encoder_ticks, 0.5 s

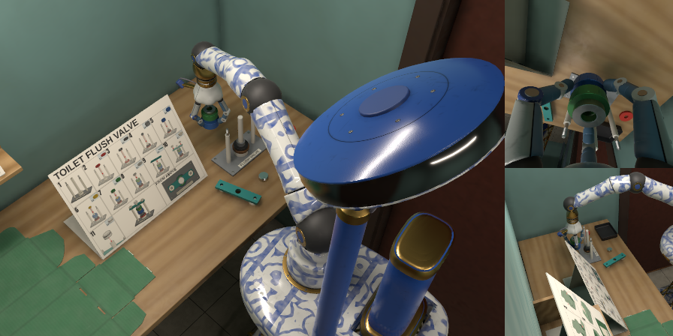R joints 28 57 6 56 -5 68 80, 613 -263 147, -1 0 -100, -23 -97 0, 51, tips 0 -34 146, 29 16 146, -29 16 146. Torso joints 582. Base. Camera -244 680 1472, 37 -50 -78, -80 -59 0
2365,2702,2111,2683,1987,2816,2963,51,0,-34,146,29,16,146,-29,16,146,582,0,0,2048

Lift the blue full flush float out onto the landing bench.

2298,2897,2042,2500,2048,2794,3299,36,0,-23,143,17,8,142,-17,9,142,581,0,0,2048
